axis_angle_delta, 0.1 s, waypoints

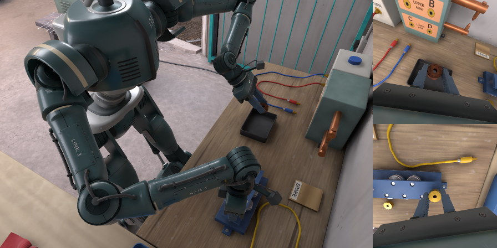R 514 -162 75, 1 0 -100, 28 -96 0, 28. L 440 234 110, 69 14 -71, 19 -98 -1, 35. Base. Camera 596 -517 768, -37 59 -72, 86 52 -2

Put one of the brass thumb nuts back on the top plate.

right position: 0.0 0.0 -0.5; rotation: 0.53 0.47 -0.71 0.7; gripper: 0.0
left position: -0.1 0.0 0.1; rotation: 0.16 -0.26 -0.95 0.4; gripper: 0.0
base: 0.0 0.0 0.0
